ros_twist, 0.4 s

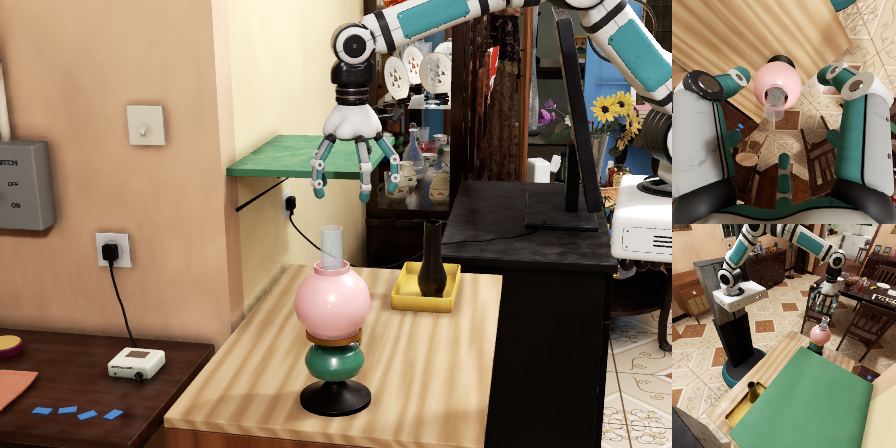R 618 267 429, 1 0 -100, 0 100 0, 123, tips 0 -70 146, 66 -22 147, 41 56 147, -41 56 147, -66 -21 147. Base. Camera 116 1706 803, 33 -90 -28, -94 -34 -2

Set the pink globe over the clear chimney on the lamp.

twist: {linear: {x: -0.044, y: -0.019, z: 0.047}, angular: {x: 0.00, y: 0.00, z: 0.00}}
gripper: {position: 0.125}
thumb: {thumb_x: 0.000, thumb_y: 0.000, thumb_z: 0.000}
index: {index_x: 0.000, index_y: 0.000, index_z: 0.000}
middle: {middle_x: 0.000, middle_y: 0.000, middle_z: 0.000}
ring: {ring_x: 0.000, ring_y: 0.000, ring_z: 0.000}
little: {little_x: 0.000, little_y: 0.000, little_z: 0.000}
cmd_vel: {linear: {x: 0.000, y: 0.000}, angular: {z: 0.000}}
